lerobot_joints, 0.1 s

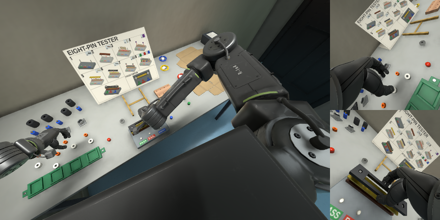R joints 85 27 -123 127 26 -75 112, 397 -43 891, -1 0 -100, 99 14 -1, 26, tips 13 19 104, 20 57 105, 6 58 105, -9 36 47, -18 35 43. L joints 87 85 -115 131 38 -43 57, 414 296 937, 0 0 -100, -98 20 0, 30, tips 13 -18 105, 20 -61 106, 6 -60 106, -8 -33 55, -18 -33 50. Torso joints 780. Base. Camera 115 -26 1434, 47 -21 -86, -40 -92 0
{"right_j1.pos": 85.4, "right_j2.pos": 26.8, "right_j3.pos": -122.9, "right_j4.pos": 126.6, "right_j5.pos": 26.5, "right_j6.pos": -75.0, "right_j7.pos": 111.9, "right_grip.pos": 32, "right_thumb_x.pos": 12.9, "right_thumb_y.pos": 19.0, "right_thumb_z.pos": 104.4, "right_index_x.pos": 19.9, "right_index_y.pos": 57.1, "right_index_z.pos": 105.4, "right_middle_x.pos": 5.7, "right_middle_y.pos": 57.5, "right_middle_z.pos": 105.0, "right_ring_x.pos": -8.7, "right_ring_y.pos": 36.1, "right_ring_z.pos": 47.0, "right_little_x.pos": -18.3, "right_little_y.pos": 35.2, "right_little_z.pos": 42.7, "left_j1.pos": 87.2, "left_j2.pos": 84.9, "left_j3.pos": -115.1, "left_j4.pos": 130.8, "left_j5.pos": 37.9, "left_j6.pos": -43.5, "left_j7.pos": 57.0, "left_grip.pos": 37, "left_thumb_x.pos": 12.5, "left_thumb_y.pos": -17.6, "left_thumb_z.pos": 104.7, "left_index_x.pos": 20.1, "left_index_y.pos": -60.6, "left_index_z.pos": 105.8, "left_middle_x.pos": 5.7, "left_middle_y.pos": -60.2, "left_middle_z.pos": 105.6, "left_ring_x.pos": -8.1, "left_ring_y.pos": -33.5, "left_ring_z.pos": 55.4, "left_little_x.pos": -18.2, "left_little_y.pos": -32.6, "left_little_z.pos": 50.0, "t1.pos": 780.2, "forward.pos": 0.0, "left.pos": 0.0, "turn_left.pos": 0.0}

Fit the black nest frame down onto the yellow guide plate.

{"right_j1.pos": 83.9, "right_j2.pos": 26.4, "right_j3.pos": -123.5, "right_j4.pos": 125.4, "right_j5.pos": 24.9, "right_j6.pos": -74.6, "right_j7.pos": 112.2, "right_grip.pos": 13, "right_thumb_x.pos": 15.4, "right_thumb_y.pos": 43.6, "right_thumb_z.pos": 96.5, "right_index_x.pos": 18.3, "right_index_y.pos": 44.1, "right_index_z.pos": 101.3, "right_middle_x.pos": 5.2, "right_middle_y.pos": 46.5, "right_middle_z.pos": 101.0, "right_ring_x.pos": -8.8, "right_ring_y.pos": 36.4, "right_ring_z.pos": 46.9, "right_little_x.pos": -18.0, "right_little_y.pos": 35.2, "right_little_z.pos": 42.6, "left_j1.pos": 87.2, "left_j2.pos": 84.9, "left_j3.pos": -115.1, "left_j4.pos": 130.8, "left_j5.pos": 37.9, "left_j6.pos": -43.5, "left_j7.pos": 57.0, "left_grip.pos": 38, "left_thumb_x.pos": 12.7, "left_thumb_y.pos": -17.4, "left_thumb_z.pos": 104.7, "left_index_x.pos": 20.2, "left_index_y.pos": -61.3, "left_index_z.pos": 105.8, "left_middle_x.pos": 5.7, "left_middle_y.pos": -60.1, "left_middle_z.pos": 105.8, "left_ring_x.pos": -8.1, "left_ring_y.pos": -33.4, "left_ring_z.pos": 54.9, "left_little_x.pos": -17.3, "left_little_y.pos": -32.7, "left_little_z.pos": 49.5, "t1.pos": 780.2, "forward.pos": 0.0, "left.pos": 0.0, "turn_left.pos": 0.0}
